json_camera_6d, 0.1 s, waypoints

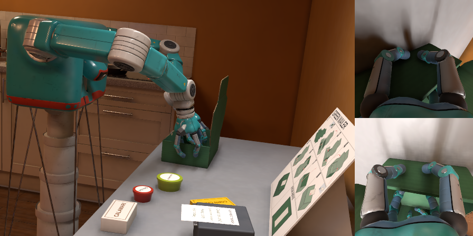R 43 112 1351, 13 94 32, -55 -20 81, 49, tips 0 -28 123, 28 0 123, 0 34 125, -28 0 123. L 97 94 1577, 50 86 -9, 77 -39 50, 22, tips 0 18 122, 18 0 122, 0 -18 121, -18 0 121. Base. Camera 433, 9 -97 -21
{"right": {"position": [0.043, 0.112, 1.351], "rotation": [-0.828, 0.279, -0.487, -0.546, -0.204, 0.812], "gripper": 0.049, "thumb": [0.000, -0.028, 0.123], "index": [0.028, 0.000, 0.123], "middle": [0.000, 0.034, 0.125], "ring": [-0.028, 0.000, 0.123]}, "left": {"position": [0.097, 0.094, 1.577], "rotation": [-0.391, 0.320, 0.863, 0.773, -0.394, 0.497], "gripper": 0.022, "thumb": [0.000, 0.018, 0.122], "index": [0.018, 0.000, 0.122], "middle": [0.000, -0.018, 0.121], "ring": [-0.018, 0.000, 0.121]}, "base": [0.000, 0.000, 0.000]}

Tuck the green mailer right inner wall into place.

{"right": {"position": [0.047, 0.115, 1.349], "rotation": [-0.827, 0.285, -0.485, -0.541, -0.170, 0.824], "gripper": 0.031, "thumb": [0.000, -0.024, 0.123], "index": [0.023, 0.000, 0.123], "middle": [0.000, 0.029, 0.123], "ring": [-0.022, 0.000, 0.123]}, "left": {"position": [0.096, 0.112, 1.585], "rotation": [-0.371, 0.346, 0.862, 0.764, -0.414, 0.495], "gripper": 0.020, "thumb": [0.000, 0.016, 0.122], "index": [0.015, 0.000, 0.121], "middle": [0.000, -0.018, 0.121], "ring": [-0.018, 0.000, 0.121]}, "base": [0.001, 0.000, 0.000]}
